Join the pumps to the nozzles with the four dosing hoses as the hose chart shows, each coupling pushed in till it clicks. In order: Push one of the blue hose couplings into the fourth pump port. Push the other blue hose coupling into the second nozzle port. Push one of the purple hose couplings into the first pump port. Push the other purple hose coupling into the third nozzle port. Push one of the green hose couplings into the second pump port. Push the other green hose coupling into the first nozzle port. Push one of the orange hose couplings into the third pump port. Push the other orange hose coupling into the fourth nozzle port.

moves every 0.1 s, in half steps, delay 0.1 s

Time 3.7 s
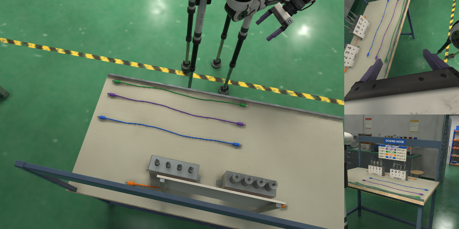C566 R611748471434570473477515596110e674764554

hold
B501500495
B504499483
B507497467
B511495453
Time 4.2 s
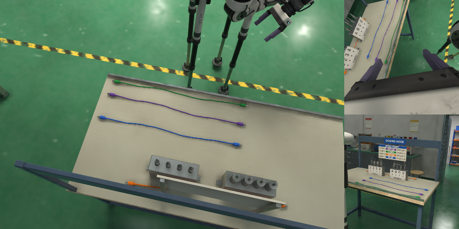C566 R607748469433569475480516597110e673764551

B513494442
B515494436
B515494434
B514495438
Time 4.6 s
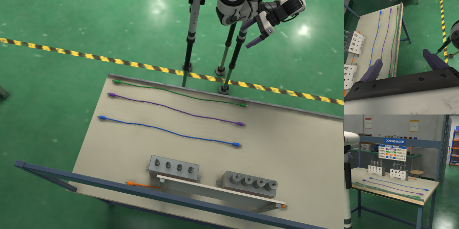C566 R585748460429570487497515599110e665764531

B512495446
B509496458
B506498472
hold
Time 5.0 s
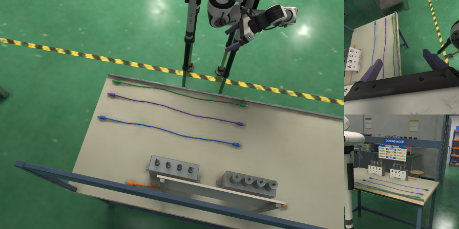C566 R565748455428570498512515598110e654764512

hold
hold
hold
hold
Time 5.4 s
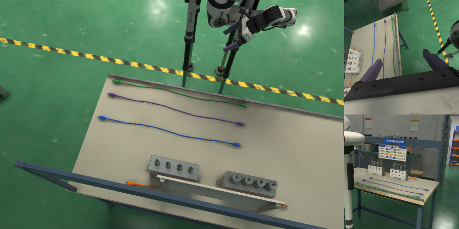C566 R565748455428570499513516598110e653764510

hold
hold
R499508482500500500488
R499518458500500500463
R497528433
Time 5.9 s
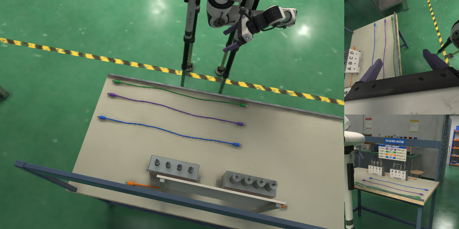C566 R564748454428570498513516598110e653764509

R496536417500500500460e498506451
R496542406500496500460e493502447
R497544400500492500460e493504448
R498540407500480500467
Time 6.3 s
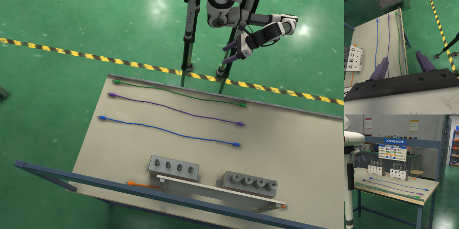C566 R564756437428570498512515598067e652765498

R499534419500470500500
R499524438500462500500
R499516453502460501500
R500512461502460501500
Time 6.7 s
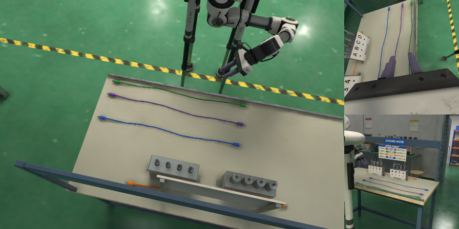C566 R563764419430570485493514599034e651765493

R504514462502460501500
R503512464500462500500
R501512463502462501500
R500512465501462503500
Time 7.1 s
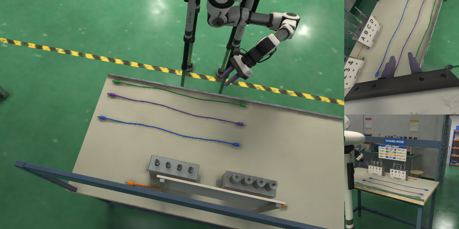C566 R564767411437570467465513593034e652760497

R502514466501462503500
R504514467501462503500e494448508
R505514465502460501500e493438506
R503512464502462501500
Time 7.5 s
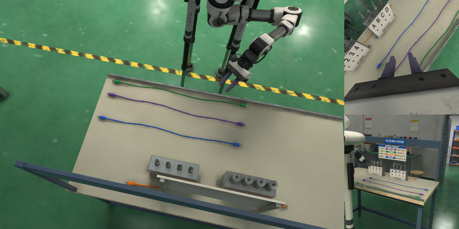C566 R564770403448569450440511579034e652751499

R502512466501462503500
R504514467501462503500
R504516467501462503500
R506516468501462503500
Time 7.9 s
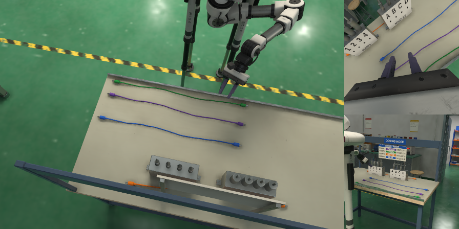C566 R565773396464570438420510559034e649739497

R507516470501460503500
R507518470501460503500
R507518470501462503500e485502445
R509520471501462503500e490524439
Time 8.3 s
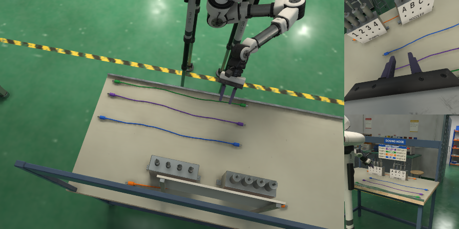C566 R567776389482569430406508533034e645731489

R510522472501460503500e484514438
R510522474502460501500
R509520475502462501500
R509522475501462503500
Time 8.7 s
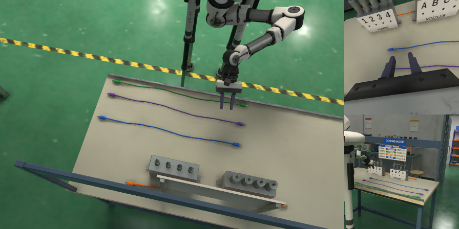C566 R569780383502569428400507504034e641733477

R510522474499462502500
R509522475500462500500
R509522475502462501500
R509522475499460502500
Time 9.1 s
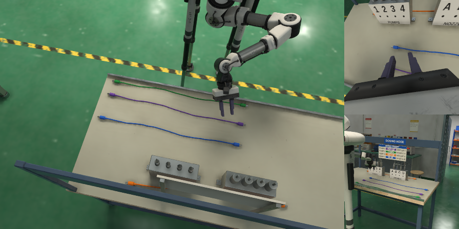C566 R571785377521569431403506476034e635732464

R509522475499460502500
R508522477499462502500
R508522477499462502500
R508520477500462500500
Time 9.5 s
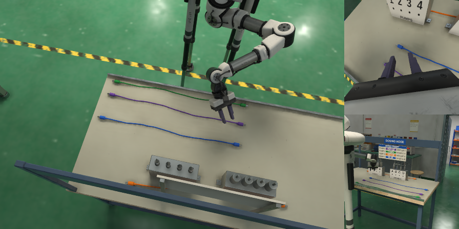C566 R573789372539569439414504449034e626734453

R508520477500462500500
R507522479499462502500e456504461
R507522479499462502500e452502461
R507520479500462500500e454512462
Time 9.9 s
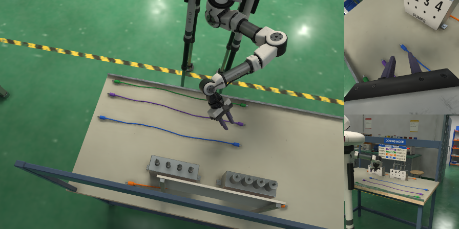C566 R575794367554569452432502427034e617737443

R506522481500462500500
R506522481500462500500e456516467
R505522480498462499500e449512466
R505520480498464499500e450506471
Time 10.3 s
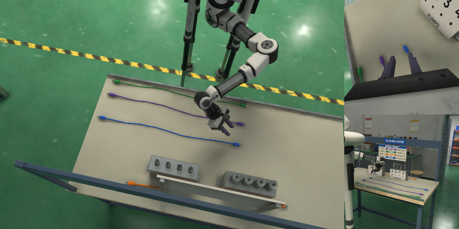C566 R576798363565569469456502410034e607740435

R504518482497468501500e453500477
R503512488499476502500e466504483
R501508492500484500500e479510488
Re490508493
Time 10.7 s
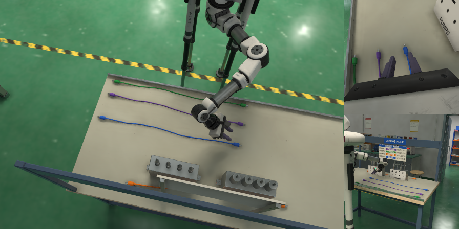C566 R577802359571569485479500402034e597741430

hold
hold
R500500500
hold
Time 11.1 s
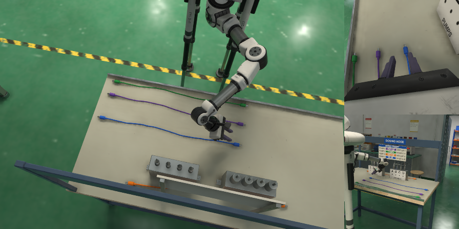C566 R577802359571569487482500402034e596742429

hold
R512514492
R526530486
R539546480500502500500
R546554477
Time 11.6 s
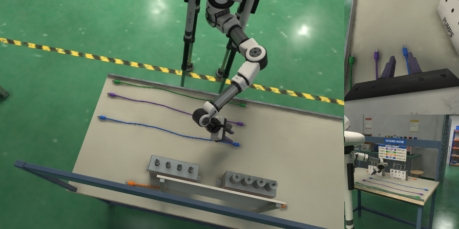C566 R580805357571569487482500402034e597744429

R536552483500502500500
R520544489
R509538495
R503528499
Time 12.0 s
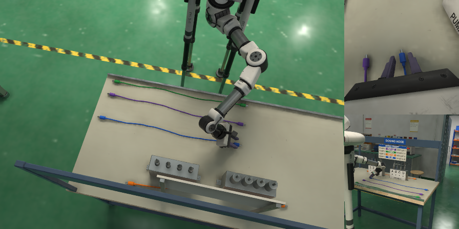C566 R587816353571569486480500402034e599750429

R500516500
R500512500
hold
hold
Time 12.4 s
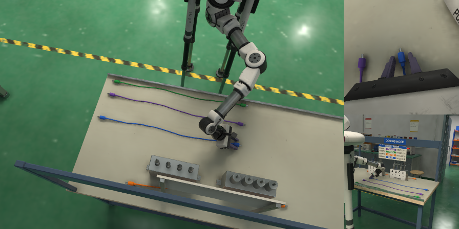C566 R588818353572568486480500402034e598751428

R500512500499502502466
hold
hold
hold
hold
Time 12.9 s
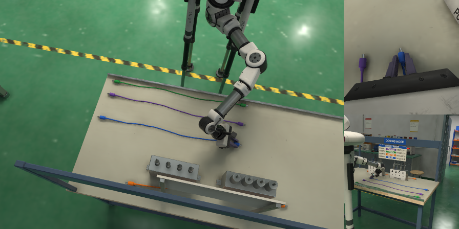C566 R588818354572568485480500402017e599751428

hold
hold
hold
R501496494498504504500
R501482492498510504500
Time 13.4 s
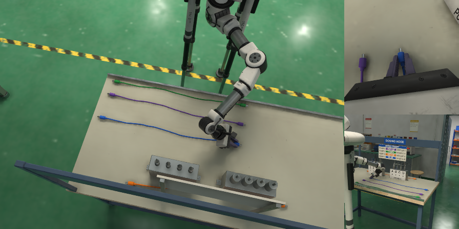C566 R587818354572568485479500402016e599751428

R501470494500520500500
R498466495500528500500
R496468494500534500500
R497472492500538500500
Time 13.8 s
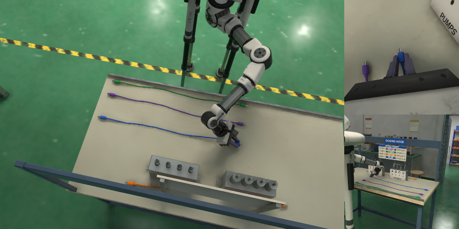C566 R587813352567569473463500407016e603746431

R495472491500538500500
R497472492498538499500
R495474491497538501500
R494476489499538502500
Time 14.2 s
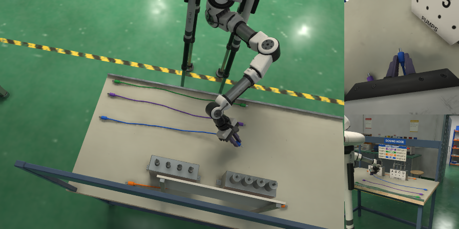C566 R587807350558568455438500421016e611740437

R494482484500536500500
R494486480498536499500
R494490475498538499500
R493492473499538502500e524494524
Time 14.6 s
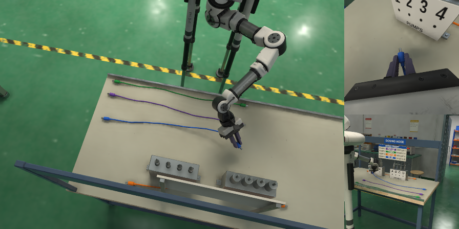C566 R585803346543568441419500441016e617736443

R493496471499538502500e521496521
R493498471499538502500
R491500472498538499500
R490504474498538499500
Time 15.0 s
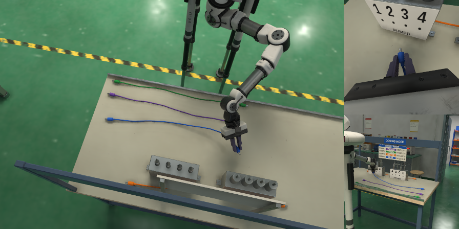C566 R584803340525569431406500466016e622736447

R489506475499538502500
R489508475499538502500
R489508475497538501500
R487510476498536499500
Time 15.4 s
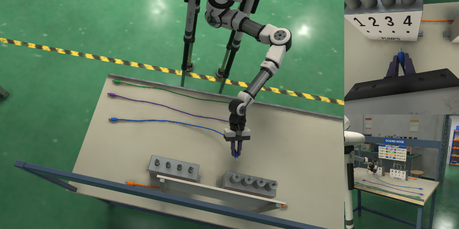C566 R582804334504568427400500494016e625738449

R488512479500534500500
R488510479500530500500
R492508479497522501500e493508490
R494508480497514501500
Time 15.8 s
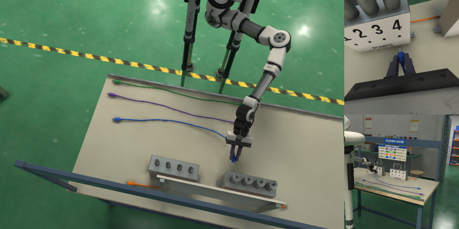C566 R579807329487568428402500517016e625741449

R497506488
hold
R500500500
hold
hold
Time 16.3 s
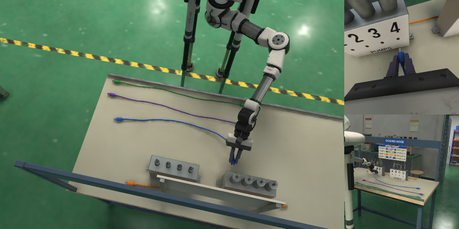C566 R578808327484567428402500522016e624743447

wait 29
R497502488503500499500
R494502473
R492502468503498499500
R496502470503496499500
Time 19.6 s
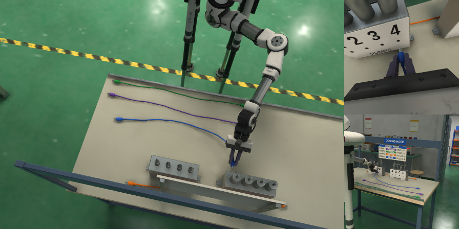C566 R578808324484568429402500522016e622744445

R495500476503498499500
R496500480
R497500483
R498500486
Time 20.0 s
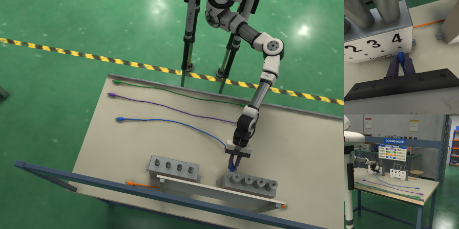C566 R577808319486570430402500520016e618746441

R499500488
hold
hold
R499502488
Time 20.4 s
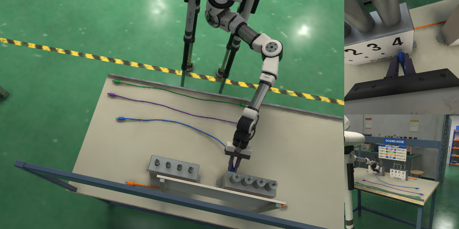C566 R576808318486570430402500520016e617747440

R497502481
R496502480
R495502476
hold
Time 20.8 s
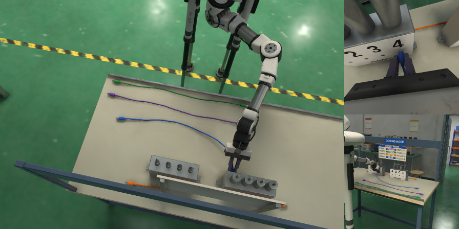C566 R576808316486571431402500520016e616748439

hold
R500502496
R501502503
hold
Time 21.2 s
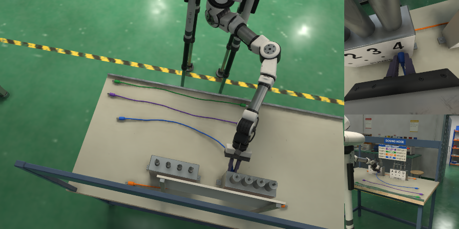C566 R576808315486570430402500520016e615748438

R501500503
hold
hold
R500500500500500500517
R498500499
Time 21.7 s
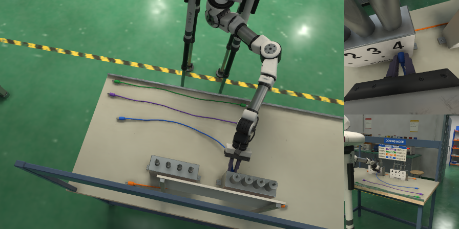C566 R576808315486570430402500520016e616748439

hold
hold
hold
R501500498
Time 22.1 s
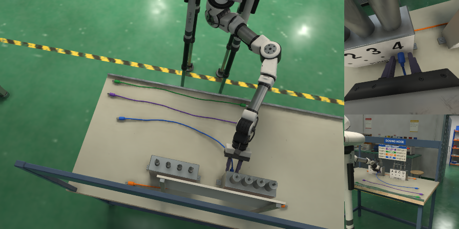C566 R576808315486570430402500520033e615748439

hold
hold
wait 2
R504486515
R505468533500504500500
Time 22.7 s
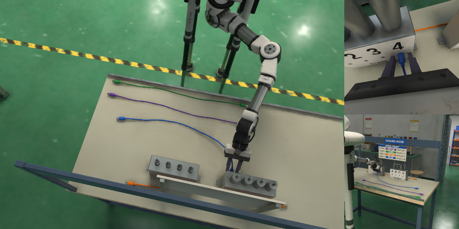C566 R576808315486570430402500520033e615748438

R501450551500512500500
R492444562498522499500
R458458564497528501500
R419480562499534502500
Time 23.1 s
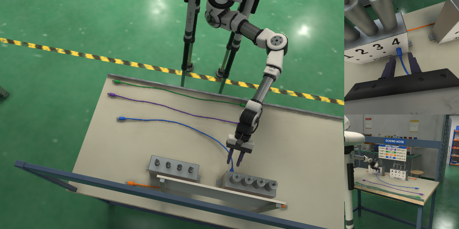C566 R576799325480569431404501528033e623741446

R398498557500534500500
R396506552500532500500
R394508551499532502500
R394508551499532502500
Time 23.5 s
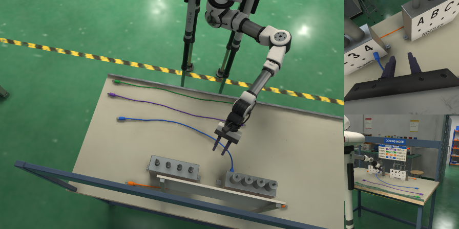C566 R556797337464569437414501550033e625741449

R395508549500532500500
R395508549500530500500
R396510552499530502500
R397508552499530502500
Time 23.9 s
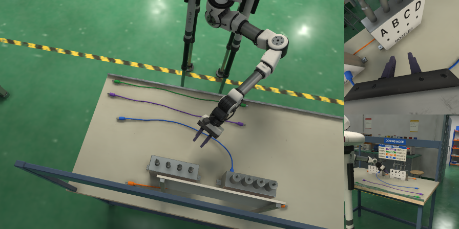C566 R533799348450569447427501569033e622744445

R398508551500532500500
R396508550500532500500
R398508551499530502500
R397510552501530503500
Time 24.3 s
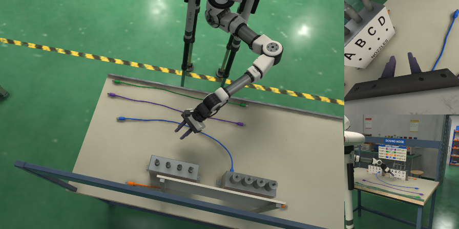C566 R511801359439568460446501584033e616749439

R398508551500530500500
R400508551500530500500
R400508551499530502500
R400510551499530502500
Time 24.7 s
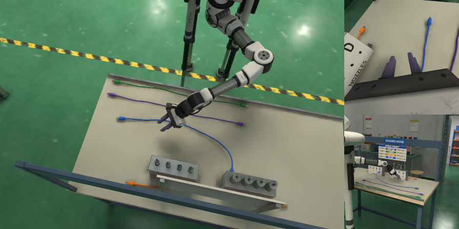C566 R488803370431568475466500594033e605754431

R400510551499530502500
R402510552500530500500
R408508548500528500500
R418506542500526500500
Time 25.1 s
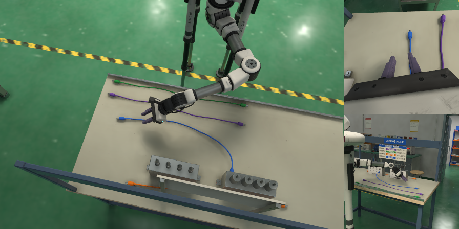C566 R467805381427568491488500599033e591760425

R437506533499520502500
R457504522499512502500
R480502511500506500500
hold
